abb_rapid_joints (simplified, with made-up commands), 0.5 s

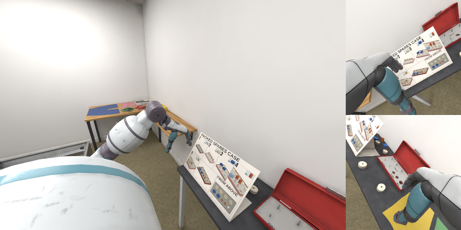R joints 47 54 -33 135 50 -80 28, 539 -170 1014, -1 0 -100, 87 50 -1, 80, tips 21 8 153, 30 108 155, 6 108 154. L joints -7 53 54 131 69 -91 9, 421 551 1114, 0 0 -100, -100 0 0, 119, tips 21 13 152, 30 -130 154, 6 -130 154. Torso joints 514. Base. Head 62 22. Camera 134 83 1524, 43 82 -38, 88 -47 0
T_ROB_R: MoveAbsJ [47.1,53.9,-32.8,135.4,50.4,-80.3,28.2], v10, fine, tool0;
T_ROB_R: g_MoveTo 79.9;
T_ROB_R: Set_thumb [21.5,7.6,153.5];
T_ROB_R: Set_index [29.6,107.8,154.8];
T_ROB_R: Set_middle [5.9,108.2,154.5];
T_ROB_L: MoveAbsJ [-7.1,52.6,53.7,131.4,68.9,-91.0,9.2], v10, fine, tool0;
T_ROB_L: g_MoveTo 119.0;
T_ROB_L: Set_thumb [21.4,13.5,151.9];
T_ROB_L: Set_index [29.9,-129.6,153.6];
T_ROB_L: Set_middle [5.7,-130.1,154.5];
Set_torso [514.4];
Set_base [0.0,0.0,0.0];
Set_head [62.1,22.0];

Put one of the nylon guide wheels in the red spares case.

T_ROB_R: MoveAbsJ [47.0,53.9,-32.7,135.4,50.5,-80.2,28.2], v50, fine, tool0;
T_ROB_R: g_MoveTo 80.5;
T_ROB_R: Set_thumb [21.6,7.3,153.5];
T_ROB_L: MoveAbsJ [-7.1,52.6,53.7,131.5,68.9,-91.0,9.3], v50, fine, tool0;
Set_base [0.0,20.2,0.0];
